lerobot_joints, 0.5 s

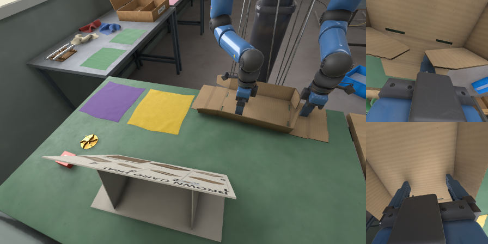R joints -30 -9 105 0 -96 -56, 335 -67 22, -1 0 -100, 100 -7 -1, 94. L joints -7 -20 113 0 -92 -87, 307 187 15, 1 0 -100, -100 7 -1, 0. Torso joints 751. Base. Camera 911 -94 578, -59 -27 -76, -32 94 -9
{"right_j1.pos": -30.0, "right_j2.pos": -9.5, "right_j3.pos": 105.2, "right_j4.pos": 0.4, "right_j5.pos": -96.3, "right_j6.pos": -55.7, "right_grip.pos": 100, "left_j1.pos": -7.3, "left_j2.pos": -20.4, "left_j3.pos": 112.9, "left_j4.pos": -0.2, "left_j5.pos": -92.1, "left_j6.pos": -87.0, "left_grip.pos": 0, "t1.pos": 750.7, "forward.pos": 0.0, "left.pos": 0.0, "turn_left.pos": 0.0}

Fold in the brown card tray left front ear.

{"right_j1.pos": -30.7, "right_j2.pos": -9.8, "right_j3.pos": 105.5, "right_j4.pos": 0.4, "right_j5.pos": -96.3, "right_j6.pos": -58.4, "right_grip.pos": 100, "left_j1.pos": -7.6, "left_j2.pos": -24.0, "left_j3.pos": 116.2, "left_j4.pos": -0.3, "left_j5.pos": -92.4, "left_j6.pos": -80.2, "left_grip.pos": 0, "t1.pos": 750.6, "forward.pos": -0.2, "left.pos": 0.1, "turn_left.pos": 0.0}
